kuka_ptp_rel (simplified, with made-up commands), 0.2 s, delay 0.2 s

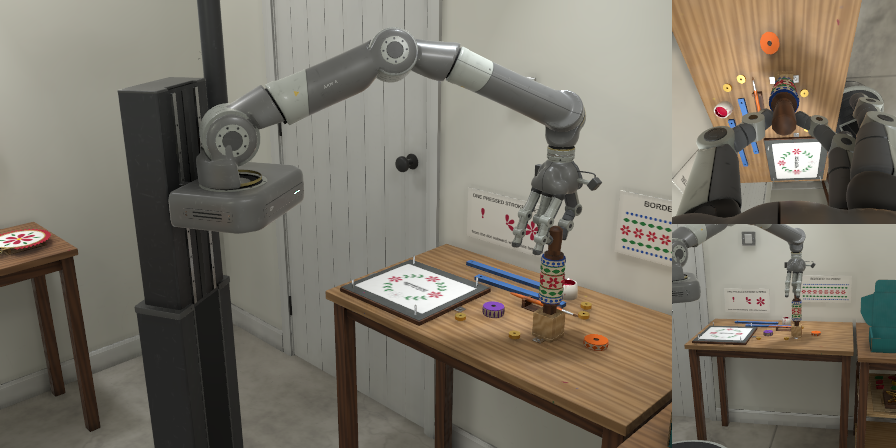R joints -36 62 -21 56 -1 76 117, 713 315 263, 0 0 -100, -54 -84 0, 25, tips 0 -25 175, 30 95 177, 0 23 177, -30 95 177. Torso joints 920. Base. Camera 861 -1340 853, -37 87 -33, 93 38 -3

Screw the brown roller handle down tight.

PTP_REL {A1 -0.85, A2 0.23, A3 -2.02, A4 0.10, A5 1.90, A6 0.49, A7 8.33}
GRIP(9.9)
